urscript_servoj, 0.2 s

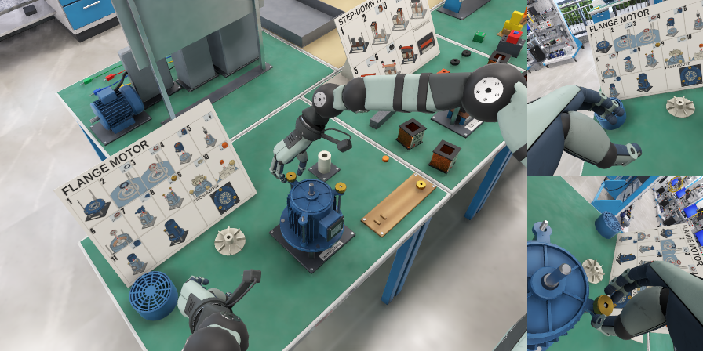R joints 113 14 37 61 6 -43 -75, 632 -81 190, 0 0 -100, 36 93 0, 27, tips 13 19 105, 20 59 106, 5 59 105, -9 34 56. L joints 126 65 59 128 54 24 3, 502 225 229, 22 -46 -86, -90 -43 0, 38, tips 13 -14 104, 20 -65 106, 5 -65 106, -8 -34 56. Torso joints 748. Base. Camera 179 297 902, 53 -35 -77, -64 -76 -10
servoj([1.9769, 0.2475, 0.6371, 1.0652, 0.1032, -0.7519, -1.3100]) # right
rq_move(169) # right
set_thumb([0.013, 0.019, 0.105]) # right
set_index([0.020, 0.059, 0.106]) # right
set_middle([0.005, 0.059, 0.105]) # right
set_ring([-0.009, 0.034, 0.056]) # right
servoj([2.2035, 1.1358, 1.0354, 2.2356, 0.9342, 0.4124, 0.0515]) # left
rq_move(134) # left
set_thumb([0.013, -0.014, 0.104]) # left
set_index([0.020, -0.065, 0.106]) # left
set_middle([0.005, -0.065, 0.106]) # left
set_ring([-0.008, -0.034, 0.056]) # left
set_torso([0.748])
set_base([0.000, 0.000, 0.0000])

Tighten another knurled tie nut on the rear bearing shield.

servoj([1.9005, 0.1999, 0.6141, 0.8723, -0.0073, -1.0015, -1.4490]) # right
rq_move(201) # right
set_thumb([0.013, 0.025, 0.105]) # right
set_index([0.020, 0.053, 0.106]) # right
set_middle([0.005, 0.054, 0.105]) # right
servoj([2.2051, 1.1364, 1.0358, 2.2394, 0.9366, 0.4135, 0.0544]) # left
set_base([0.000, 0.000, 0.0001])
